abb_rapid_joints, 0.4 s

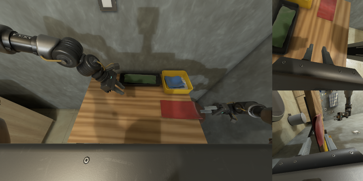R joints 47 62 -102 49 -20 98 -72, 382 -473 -5, 2 99 -10, 0 10 99, 46. L joints 109 35 -119 126 -32 5 89, 426 81 171, -2 -57 -82, -100 2 1, 30. Torso joints 717. Base. Head 0 55. Camera 122 0 602, 57 0 -82, 0 -100 0
T_ROB_R: MoveAbsJ [47.3,61.8,-101.7,49.4,-19.7,98.1,-72.1], vmax, fine, tool0;
T_ROB_R: g_MoveTo 45.9;
T_ROB_L: MoveAbsJ [109.2,34.8,-118.8,126.1,-32.3,4.7,89.4], vmax, fine, tool0;
T_ROB_L: g_MoveTo 29.9;
Set_torso [717.4];
Set_base [0.0,0.0,0.0];
Set_head [0.0,55.1];

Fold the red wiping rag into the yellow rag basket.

T_ROB_R: MoveAbsJ [47.3,61.9,-101.6,49.6,-19.7,97.9,-72.1], vmax, fine, tool0;
T_ROB_L: MoveAbsJ [109.6,37.2,-118.8,127.2,-32.3,4.6,88.0], vmax, fine, tool0;
Set_base [0.2,0.0,0.0];
